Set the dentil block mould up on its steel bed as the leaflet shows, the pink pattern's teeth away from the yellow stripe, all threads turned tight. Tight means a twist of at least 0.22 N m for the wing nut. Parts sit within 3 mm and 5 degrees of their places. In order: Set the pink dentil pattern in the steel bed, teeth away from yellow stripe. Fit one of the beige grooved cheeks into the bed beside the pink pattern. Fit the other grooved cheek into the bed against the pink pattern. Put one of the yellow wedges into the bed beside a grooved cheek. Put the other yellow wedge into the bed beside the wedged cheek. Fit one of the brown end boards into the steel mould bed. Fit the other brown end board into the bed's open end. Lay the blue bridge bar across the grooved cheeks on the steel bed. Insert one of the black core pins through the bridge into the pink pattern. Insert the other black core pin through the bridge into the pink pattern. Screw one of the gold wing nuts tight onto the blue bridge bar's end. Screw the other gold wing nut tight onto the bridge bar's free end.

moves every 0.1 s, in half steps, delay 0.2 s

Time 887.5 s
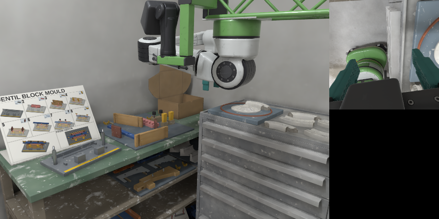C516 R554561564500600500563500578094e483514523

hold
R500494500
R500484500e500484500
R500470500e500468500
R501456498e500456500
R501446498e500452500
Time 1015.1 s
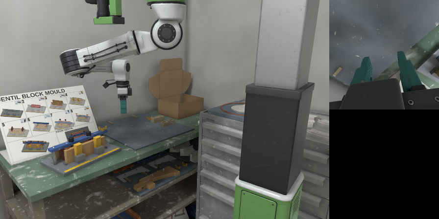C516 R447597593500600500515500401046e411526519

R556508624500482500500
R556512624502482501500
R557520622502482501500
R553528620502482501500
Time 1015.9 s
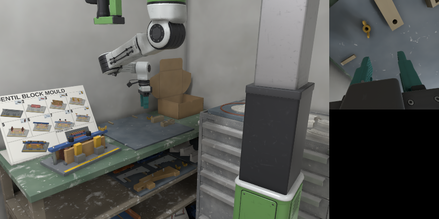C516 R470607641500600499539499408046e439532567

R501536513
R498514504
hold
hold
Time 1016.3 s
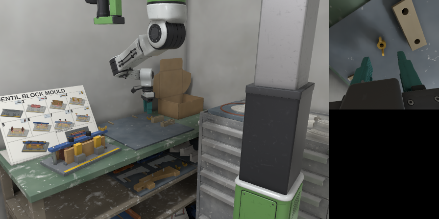C516 R472615646500600500542500409046e446535571

hold
R508514506
R517528512
R517540510500502500500
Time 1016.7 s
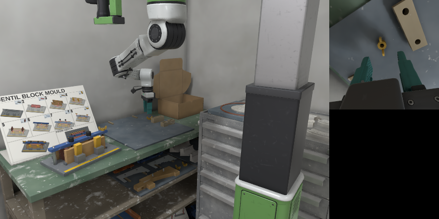C516 R472616647500600500542500409046e446536571

R506544505
R502538501
R500526500
R500512500
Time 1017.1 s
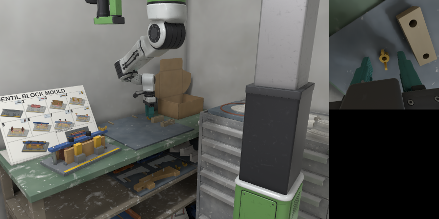C516 R474625648500600500541500409046e452540573

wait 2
R500498500500500500460
R500498500500500500460
R500500500500500500460
R500500500
hold
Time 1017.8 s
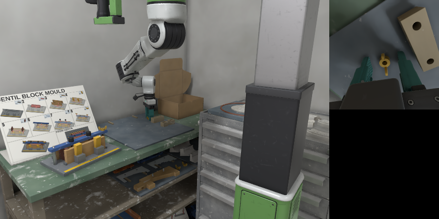C516 R475626648500600500541500409046e453540573

R500498500500500500463
hold
hold
R501496498
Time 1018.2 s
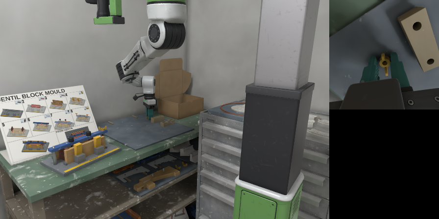C516 R475627648500600500541500409018e453540573

R499478497500496500500
R496454494500490500500e472476494
R487428476500474500500e444468477
R472416450500456500500e424470455
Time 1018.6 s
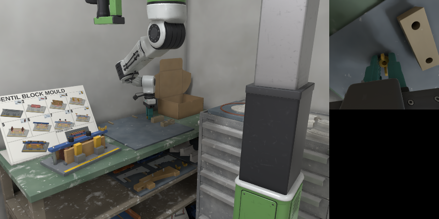C516 R474624648500600500543500410017e450538572

R458422424498440499500e413480430
R448436406498428499500e414490413
R442452395498420499500e420502400
R439462391498416499500e430508392
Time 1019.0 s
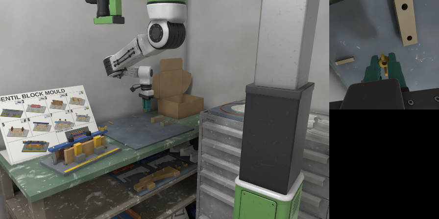C516 R468608636499600501571501429017e433534559

R438472389498414499500e442514386
R436478388498414499500e452516382
R436486388498414499500
R437490386498414499500
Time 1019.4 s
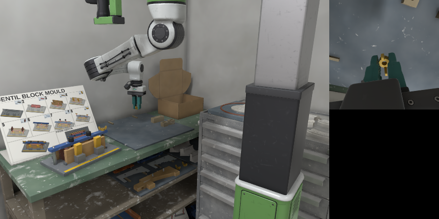C516 R455600614499600501598501482017e420536535

R437492386498414499500
R437494386498412499500e497524369
R436498388498412499500e507520372
R437498386498412499500e518522372
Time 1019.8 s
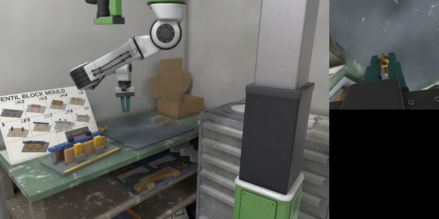C516 R442598590500600500591500542017e417542508

R436498388500414500500e529522373
R436500388500414500500e539522379
R436500388498414499500e546518387
R436500388498414499500e553518397
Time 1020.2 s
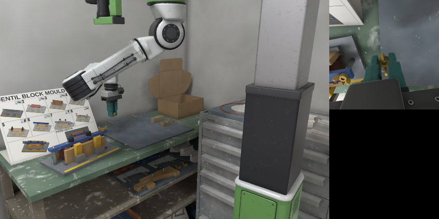C516 R428598567500600500548500588017e422546481

R436498388498414499500e558514405
R438500389500414500500e551498411
R438500389500416500500e544482417
R437500386497416501500e546488427
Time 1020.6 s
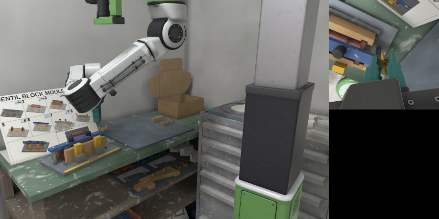C516 R415598543501600500487500599017e434549461

R436498388498414499500e553502441
R436500388500414500500e552510453
R436500388499416502500e546508461
R439502391499418502500e539508472
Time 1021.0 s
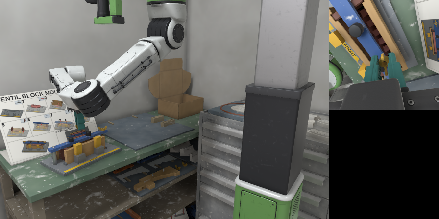C516 R402598520501600500431500573017e444548447

R447508404500426500500e531506481
R457516421500438500500
R473522453497462501500
R489526482497484501500
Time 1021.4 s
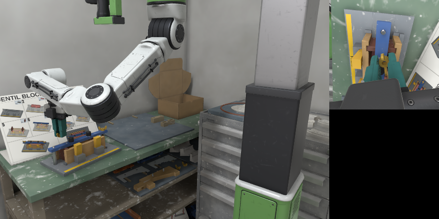C516 R390599498501600501403501525017e451550443

R497518497
hold
hold
hold
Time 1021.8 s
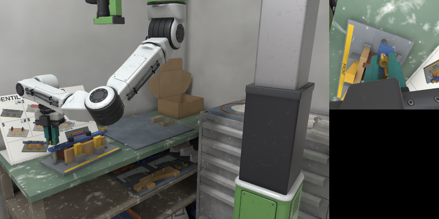C516 R387604494500600500401500512017e452551443

hold
R502506501
R502510501502500501500
R500510500
R500506500
